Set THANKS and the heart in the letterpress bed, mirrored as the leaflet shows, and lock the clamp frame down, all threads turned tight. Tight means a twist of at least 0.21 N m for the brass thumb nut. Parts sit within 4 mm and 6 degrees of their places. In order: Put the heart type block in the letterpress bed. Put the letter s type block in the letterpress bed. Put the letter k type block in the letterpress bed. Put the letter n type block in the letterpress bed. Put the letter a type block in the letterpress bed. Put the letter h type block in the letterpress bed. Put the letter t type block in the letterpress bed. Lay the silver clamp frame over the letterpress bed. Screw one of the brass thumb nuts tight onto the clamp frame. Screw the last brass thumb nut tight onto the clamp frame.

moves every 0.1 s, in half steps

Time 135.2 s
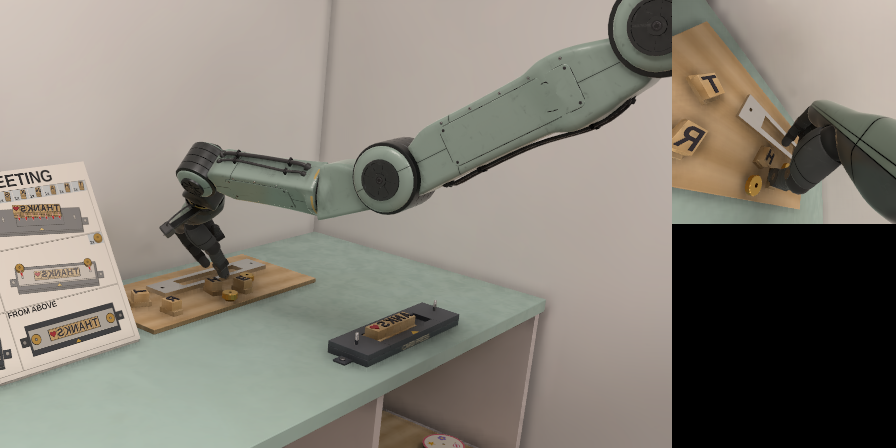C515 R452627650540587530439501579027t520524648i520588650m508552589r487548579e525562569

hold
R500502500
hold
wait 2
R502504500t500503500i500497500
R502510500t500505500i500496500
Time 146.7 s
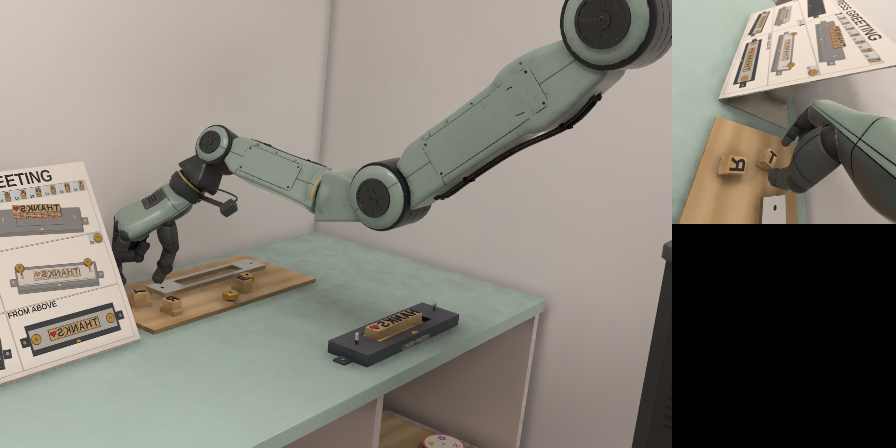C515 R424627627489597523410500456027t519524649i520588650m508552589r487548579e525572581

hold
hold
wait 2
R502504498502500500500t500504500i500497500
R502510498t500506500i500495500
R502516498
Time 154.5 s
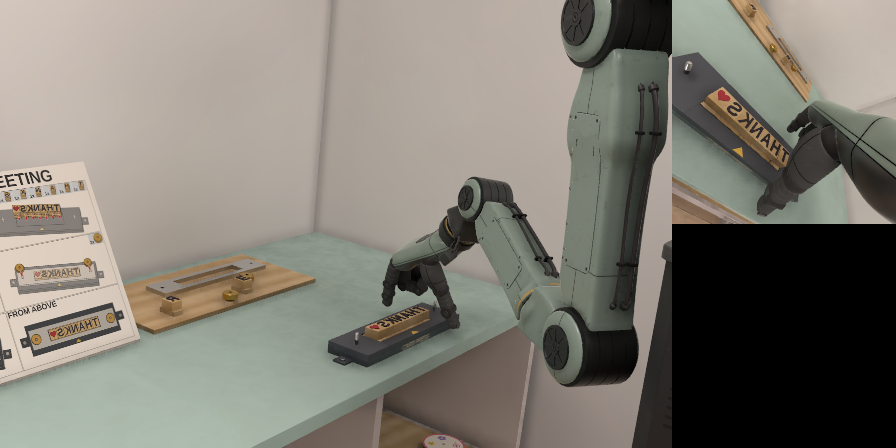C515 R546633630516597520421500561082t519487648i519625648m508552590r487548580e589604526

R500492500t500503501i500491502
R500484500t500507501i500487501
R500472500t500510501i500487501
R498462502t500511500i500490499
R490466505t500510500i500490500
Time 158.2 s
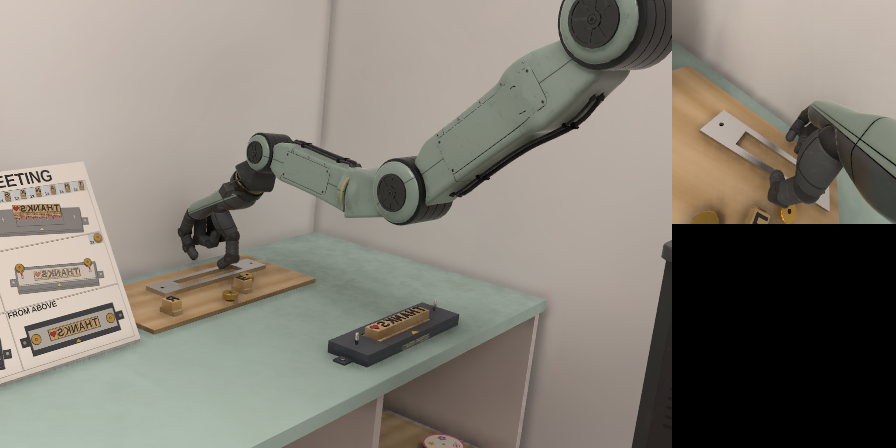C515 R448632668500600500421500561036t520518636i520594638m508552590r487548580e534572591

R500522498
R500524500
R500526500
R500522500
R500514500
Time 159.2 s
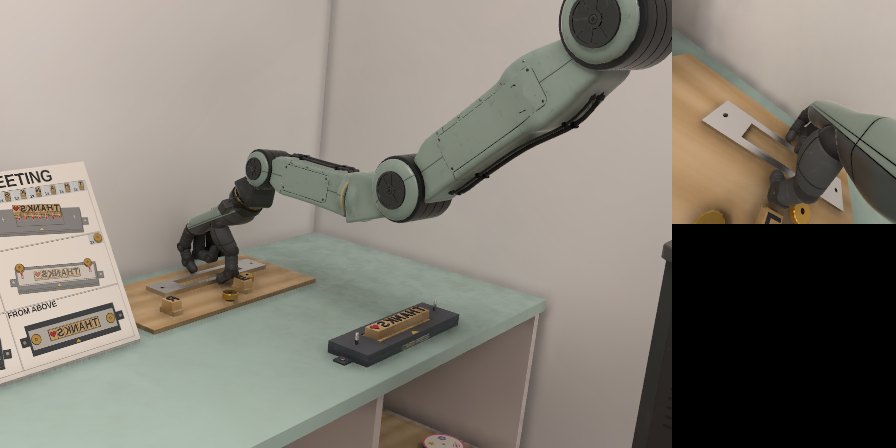C515 R448639668500600500421500561035t521519635i521593636m508552590r487548580e533571592

R500514500t501505494i501495494
R498508500t501504498i500500499
Rt500502502i500497500m500500499r500500499
Rt500509501i501490499m500500496r500500497
R500504500500500500500t501516498i503483495r500500496
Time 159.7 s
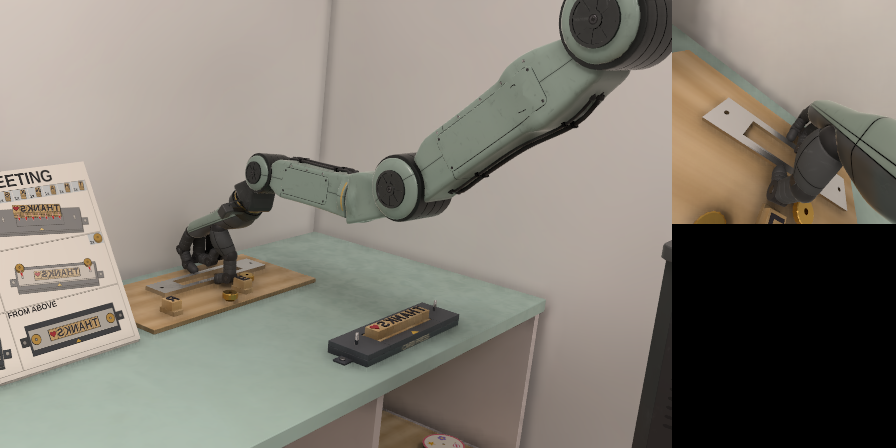C515 R448641668500600500421500561028t521523631i522589631m508552589r487548579e533571592

Rt501519496i503482494m500500496
Rt502520492i503482492m500500496r500500496
hold
R500500500m500500496r500500497
R500492498i503482493m501500496r500501497
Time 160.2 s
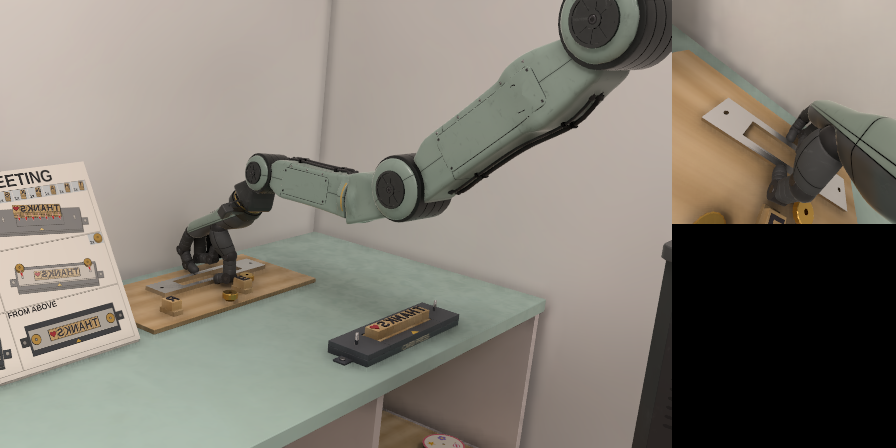C515 R448641669500600500421500561027t521524630i522588631m508553582r487548573e533571592

R500468498
R502442500m500500496r500501497
R506428497
R513428493m500501497r500501497
R533442483500498500500
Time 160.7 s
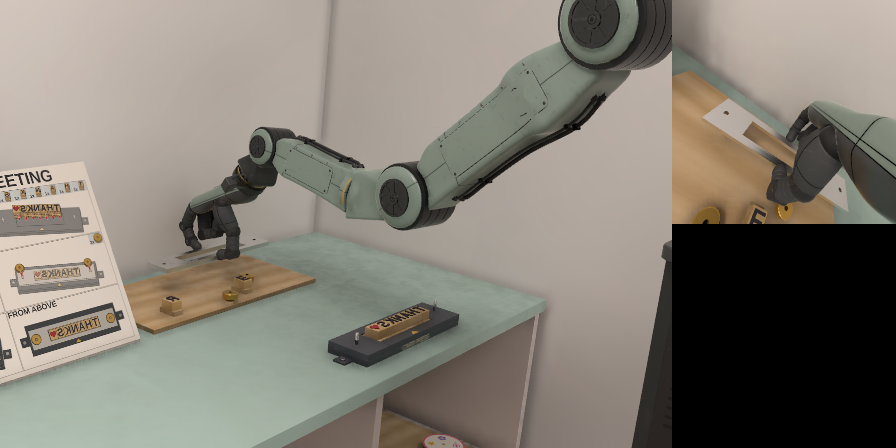C515 R449627667499600500421499561027t522524630i522588631m508553577r487550569e535574590

R554460473500496500500
R573480462498496498500r500501499
R584492455498496498500
R594500450498494500500
R598500447498492500500
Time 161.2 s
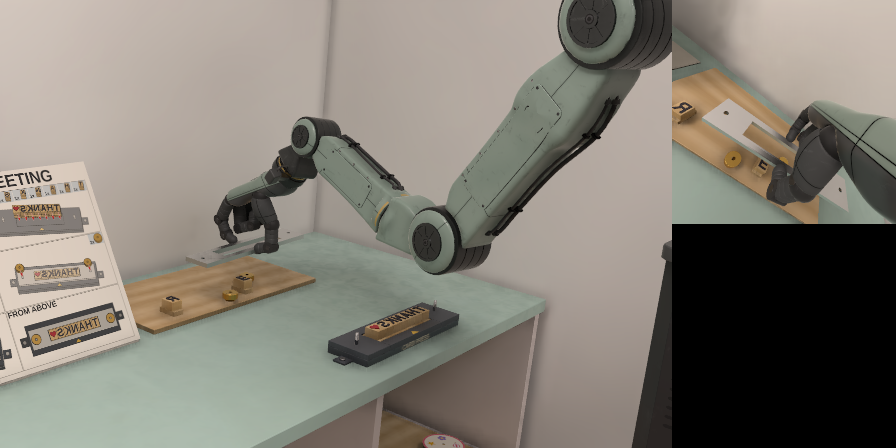C515 R469621657499600501418498558028t522524630i522588631m508554576r487551567e550588579

R596500450498494498500
R594500452498494498500
R581500457498494498500
R563502466
R540502478498498498500
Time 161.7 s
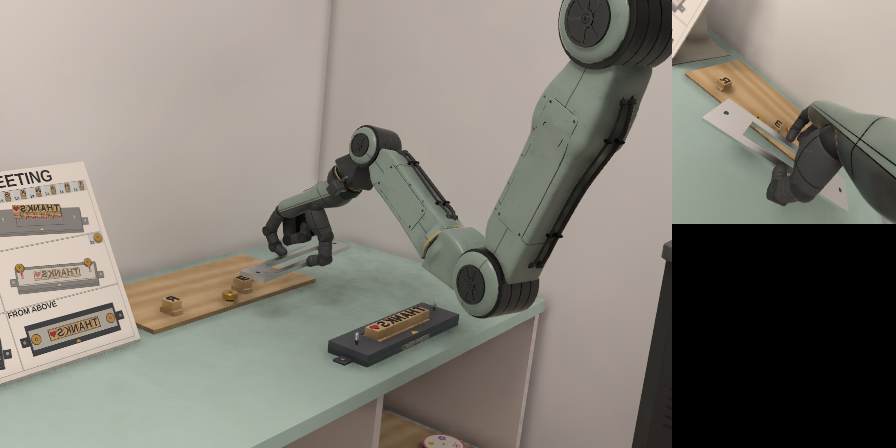C515 R492621645498600501416498554028t522524630i522588631m508554576r487551567e565598566

R521500488
hold
hold
hold
hold
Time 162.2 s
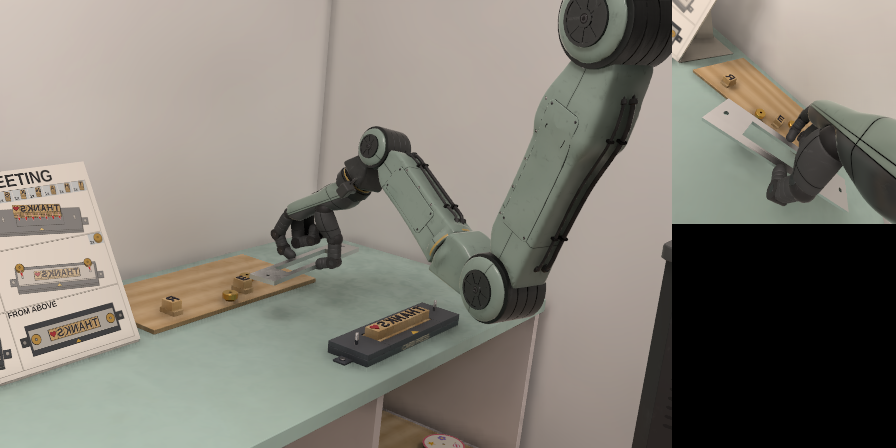C515 R495621643499600500415499553028t522524630i522588631m508554576r487551567e567599565

B496500500
B486500500
B474500500
R506494496500500500500 B466500500
B469500499
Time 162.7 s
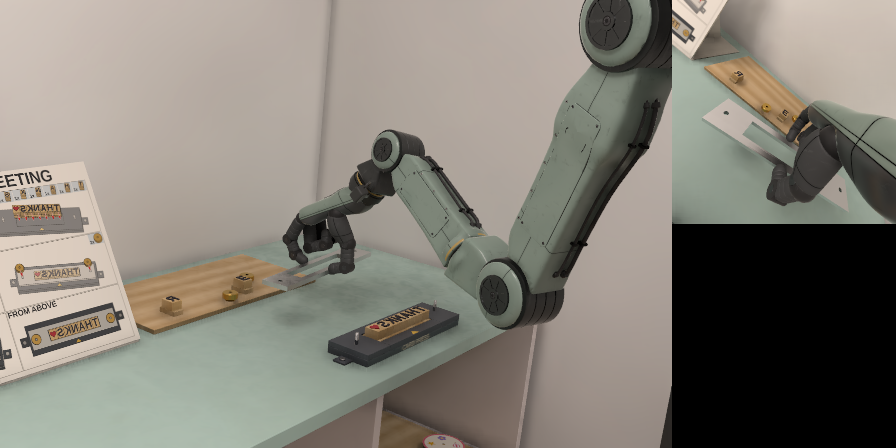C515 R502622637499600500415500553028t522524630i522588631m508554576r487551567e574599559

B481500499
hold
hold
hold
hold
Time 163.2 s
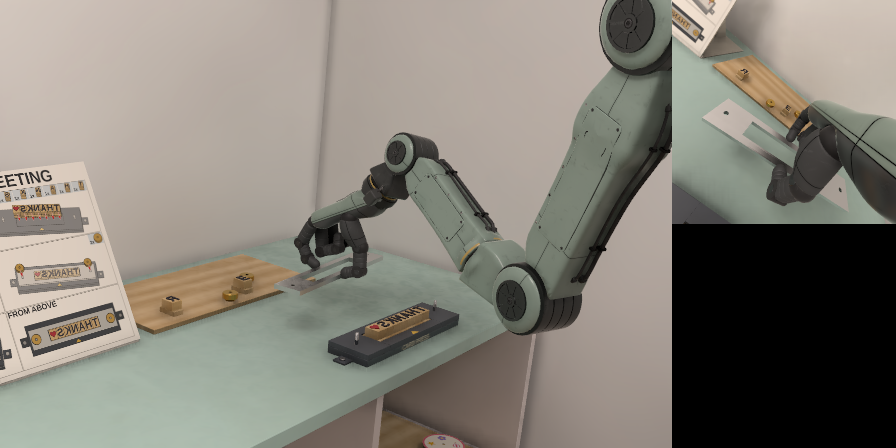C515 R506622634499600499416500554028t522524630i522588631m508554576r487551567e578599556

hold
hold
hold
R506500496
R521498486500502500500
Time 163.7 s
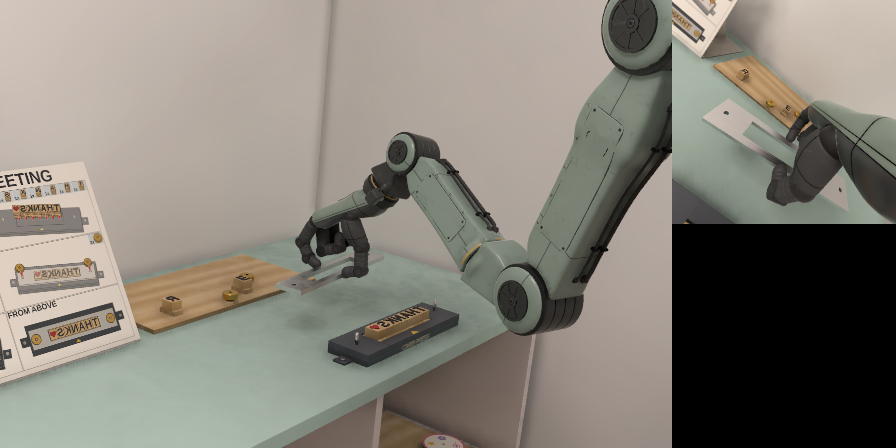C515 R507622634499600499416500554028t522524630i522588631m508554576r487551567e578599556

R546496474500504500500
R569498462500506500500
R580500453500508500500
R584502449500508498500
R578512453498508498500
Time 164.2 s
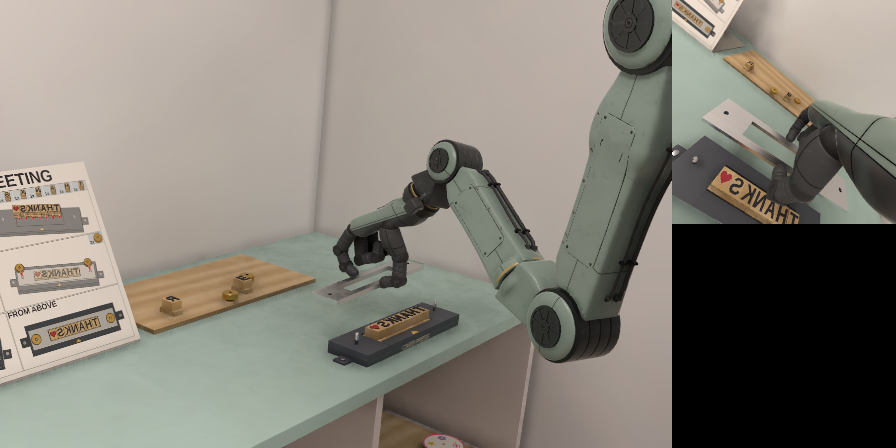C515 R525621623499600500419499559028t522524630i522588631m508554576r487551567e589603542

R567524460498506498500
R542532476500504498500
R517532490
R506524496
R500514498
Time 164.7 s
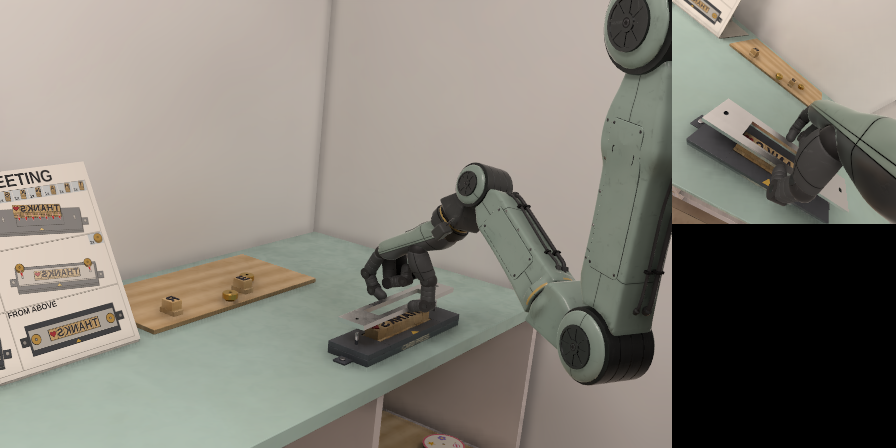C515 R535629617500600500421500561028t522524630i522588631m508554576r487551567e595604531

R500506500
hold
hold
hold
hold
R500502500
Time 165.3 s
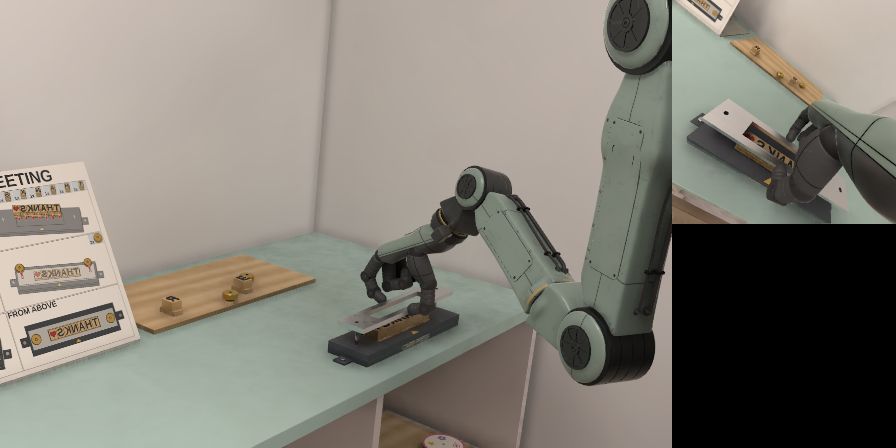C515 R535630617500600500421500561028t522524630i522588631m508554576r487551567e595604530

R500504500498500502500
R502506498
R502508500
R502508500500498502500
R502504500
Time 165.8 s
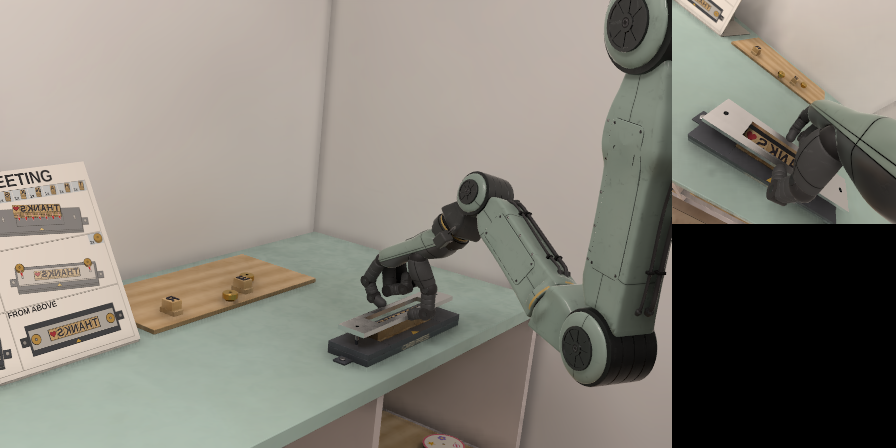C515 R535632617498600499420499561028t522524630i522588631m508554576r487551567e596604530

R502504500
R500504500
R498502500
R498502500
R500502500
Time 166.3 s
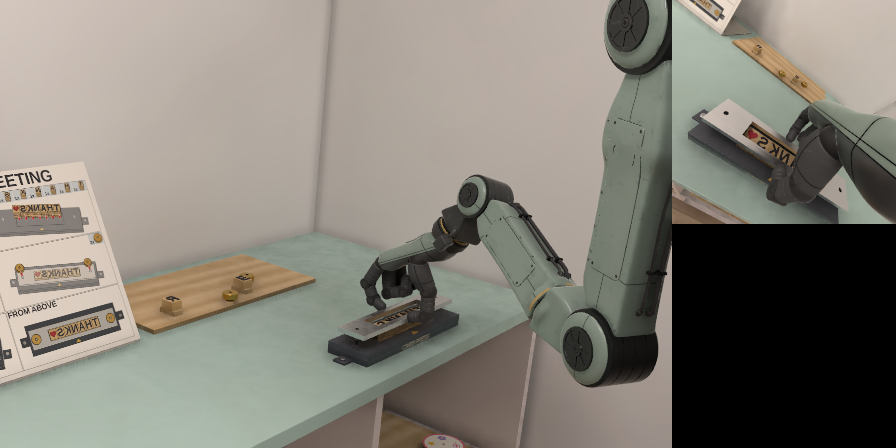C515 R535633617498600499420499561028t522524630i522588631m508554576r487551567e596604529

R502502498
R502504498
R500506500
R500510500
R500512500
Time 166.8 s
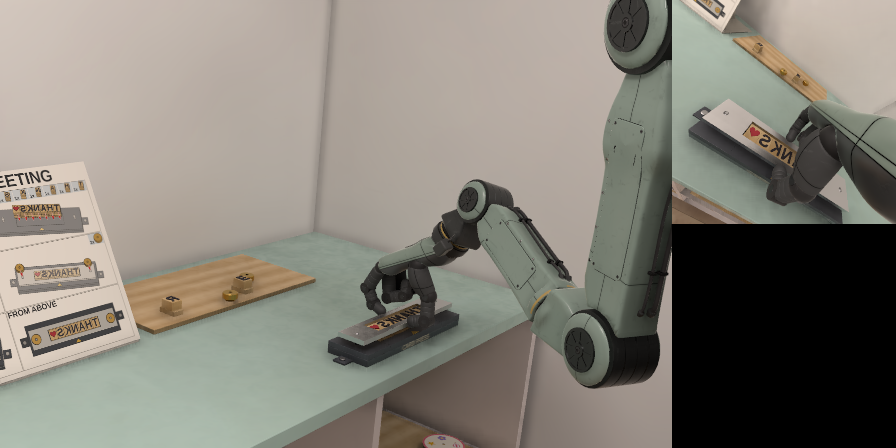C515 R535636617498600499420499561028t522524630i522588631m508554576r487551567e596604528

R500512500
R500510500
R500508500
R500506500
hold
hold
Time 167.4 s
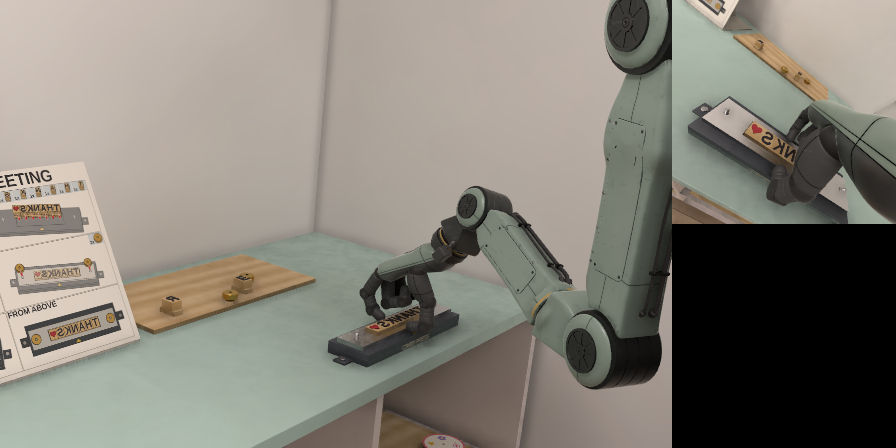C515 R535638617498600499420499561028t522524630i522588631m508554576r487551567e597604528

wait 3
R500496500t500510497i501491498
R500490498t500499500i500499500
R500490500t500499501i500501500
Rt499499503
R500498500t499499503i500502500
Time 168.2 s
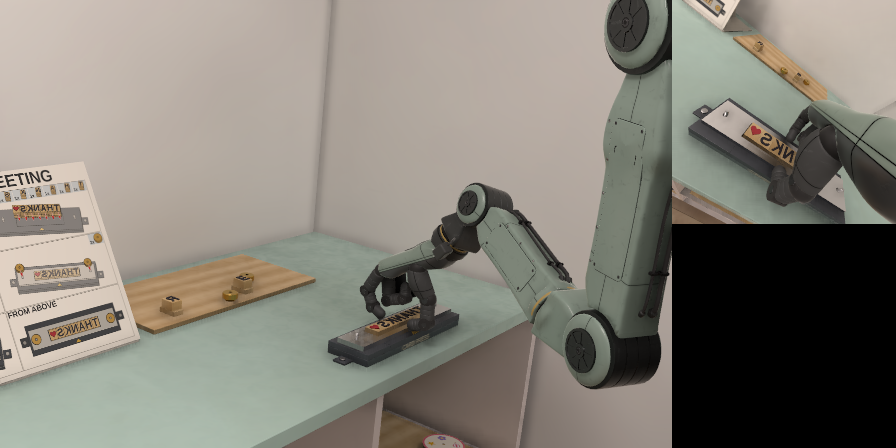C515 R535636617498600499420499561029t521523632i522589631m508554576r487551567e596604528

Rt496495507i498506506m500499506r500498505
R500498500t496495507i498505507m500500507r500499506
R500494500t499496505i498504506m500500507r500499506
R500484500t502497502m500500504r500499504
R500468500t502498500i500500501
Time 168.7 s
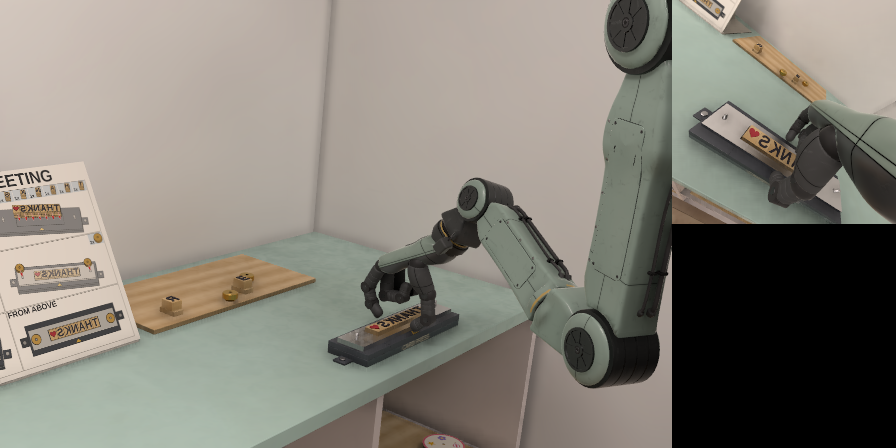C515 R535633617498600499420499561037t520518639i520595638m508553584r487549575e596604529

R496454502t500500499m500499503r500499503
R487452507500496500500t500500498m500500504r500500503
R461464513500486500500r500500504
R434478524500476500500m499500503
R405492534500466498500
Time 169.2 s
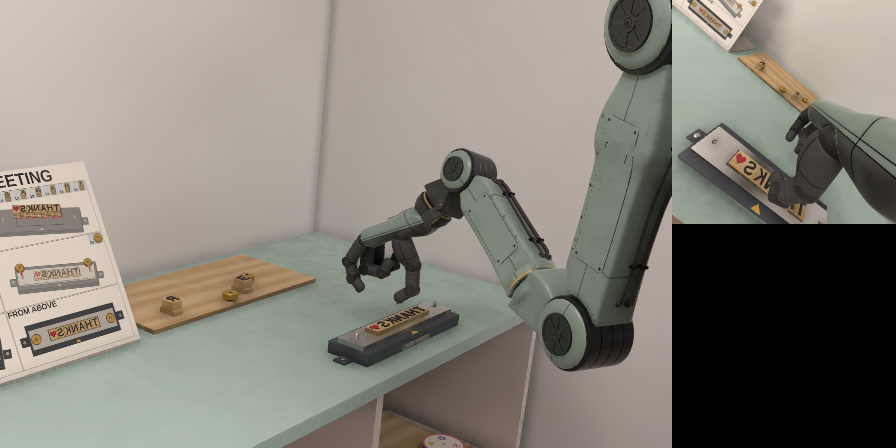C515 R524624621499600499413499549037t520518637i520595639m508552589r487549579e591604539

R383498542500460498500
R377498545500458500500
R381498542500458502500
R393498537500462502500
R405500534502466502500
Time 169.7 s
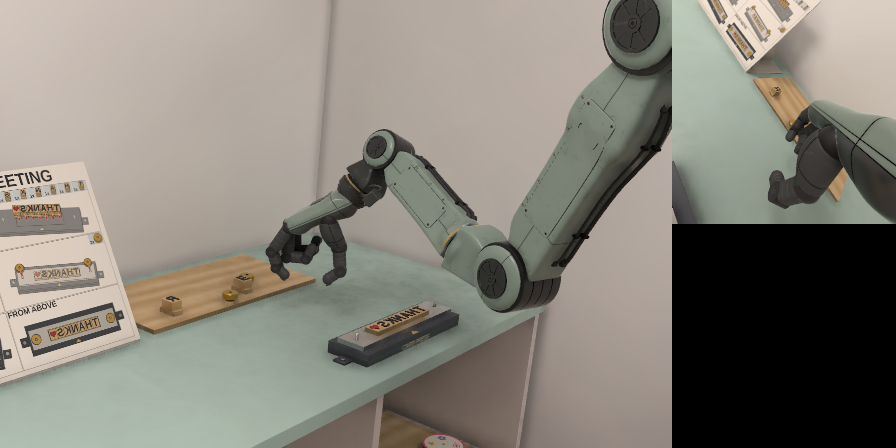C515 R493624632501600498401501513037t520518637i520595639m507552590r487549579e571594565

R408500532502468504500
R416500529502470504500
R428500526502476502500
R438500523500478502500
R440502523500478502500
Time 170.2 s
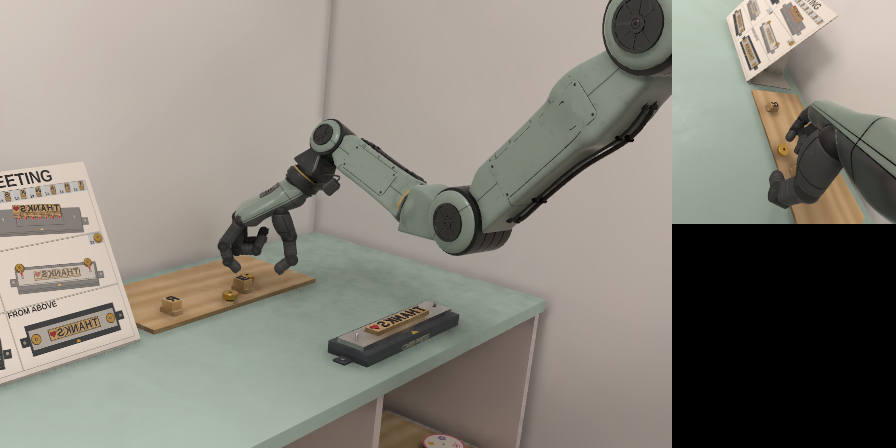C515 R472624639501600498401500487037t520518637i520595639m507552590r487549579e555579581

R446508521502482502500
R455518516502486502500
R461524513502488502500
R477530510502492502500
R490534505500496502500
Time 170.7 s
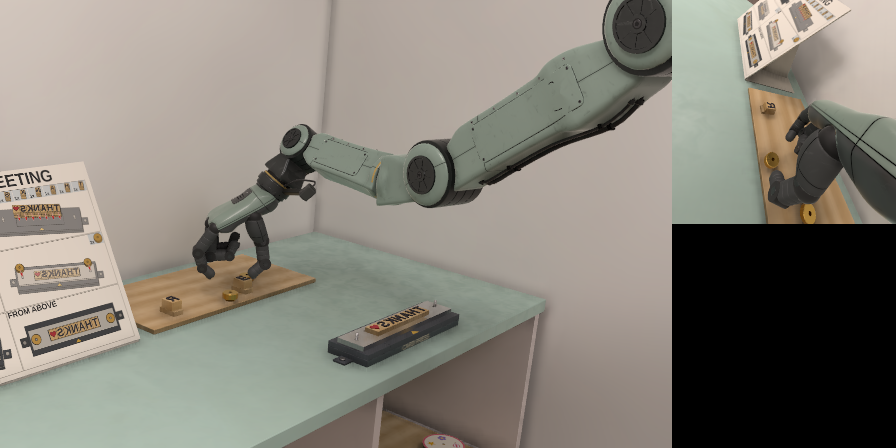C515 R462630643501600499403500475037t520518637i520595639m507552590r487549579e545564590

R498528502
R500514502
R502508500
hold
hold
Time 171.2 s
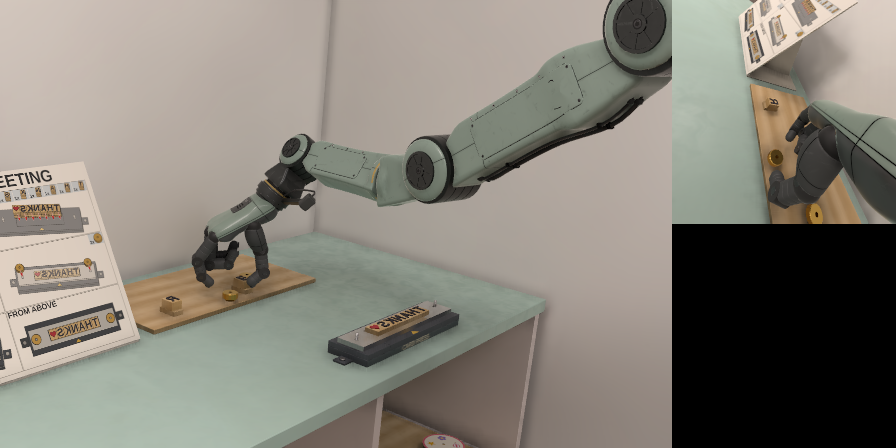C515 R461633643500600499403500475037t520518637i520595639m507552590r487549579e544563591

hold
hold
R500504500502500500500t501504494i501497494
R500506500t502505492i502495492
R502512498t501505493
R502518498t501504497i501496497
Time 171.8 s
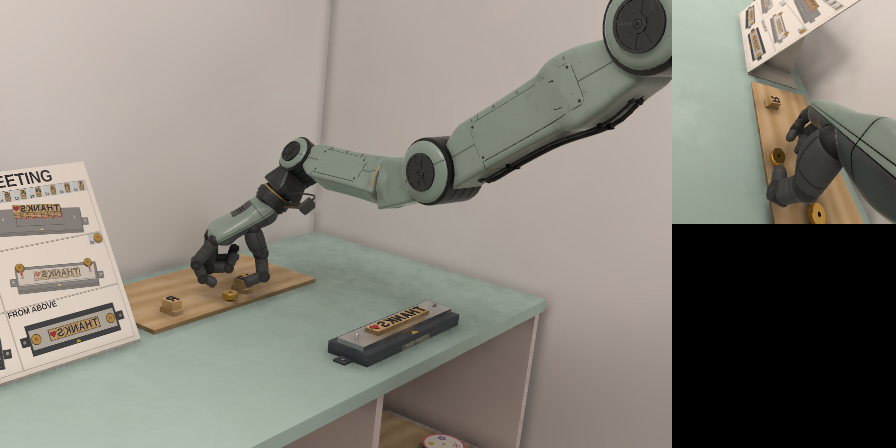C515 R462635643500600500403500475029t522523629i522590631m507552590r487549579e544563591

R502524500i500496499
R500524502502500500500t500502500i500496500
R500522500t500502500i500495500
R500518498t500503500i500495500
R500510500t501505500i501495500
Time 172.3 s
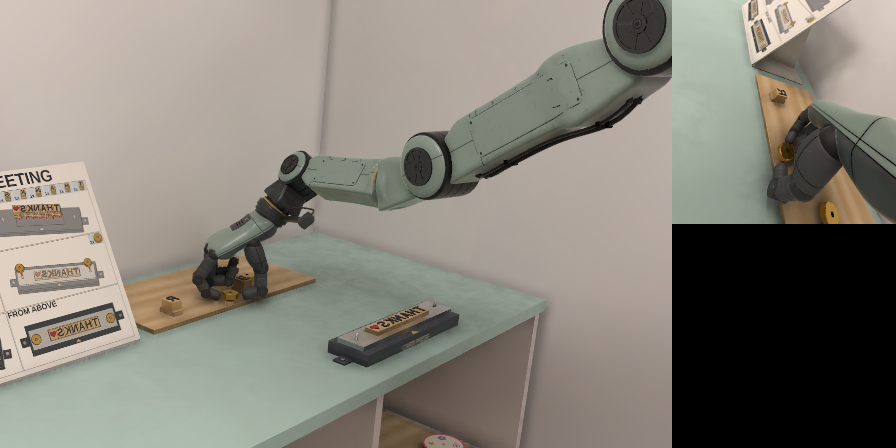C515 R462641643500600501403500475021t522527629i523583630m507552590r487549579e543561592

Ri501495500
R500502500t500504500i500495500
Ri501495500
Rt500503499i501495500
Rt500503499i501495500
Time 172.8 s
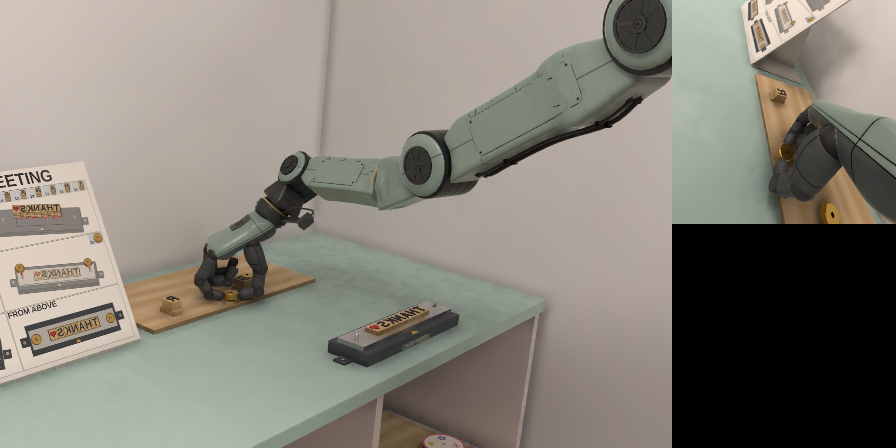C515 R461641643500600501403500475013t522532629i524576630m507552589r487549579e543561592

Rt500502500i499500500
R502498500t500502499i500497499m500500499r500500499
R502484500t501506498i501493497m501500496r500500496
R500468500t501510496i502489495
R502458498m500500496r500500496
